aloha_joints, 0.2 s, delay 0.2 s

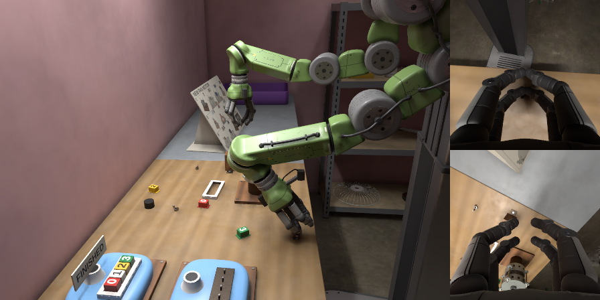R joints 5 -8 73 40 131 133 -91, 530 -237 174, 0 0 -100, -80 -60 0, 19, tips 19 -17 146, 18 18 146, -18 18 147, -18 -18 147. L joints 6 -37 77 37 122 149 33, 251 201 38, -59 -12 -80, -18 98 -1, 0, tips 18 7 147, 18 -6 147, -18 -5 146, -18 8 146. Torso joints 801. Base. Camera 214 987 563, 28 -89 -37, -96 -28 -4
[0.101, -0.653, 1.336, 0.651, 2.130, 2.609, 0.583, 0.00, 0.018, 0.007, 0.147, 0.018, -0.006, 0.147, -0.018, -0.005, 0.146, -0.018, 0.008, 0.146, 0.089, -0.132, 1.266, 0.700, 2.292, 2.316, -1.583, 0.15, 0.019, -0.017, 0.146, 0.018, 0.018, 0.146, -0.018, 0.018, 0.147, -0.018, -0.018, 0.147, 0.801, 0.000, 0.000, 0.000]

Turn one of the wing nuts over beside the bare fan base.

[0.116, -0.641, 1.332, 0.625, 2.160, 2.558, 0.617, 0.00, 0.018, 0.003, 0.145, 0.018, -0.002, 0.145, -0.018, -0.001, 0.145, -0.018, 0.003, 0.145, 0.089, -0.128, 1.246, 0.719, 2.288, 2.322, -1.588, 0.15, 0.019, -0.018, 0.146, 0.018, 0.019, 0.146, -0.018, 0.018, 0.147, -0.018, -0.018, 0.147, 0.803, 0.000, 0.000, 0.000]
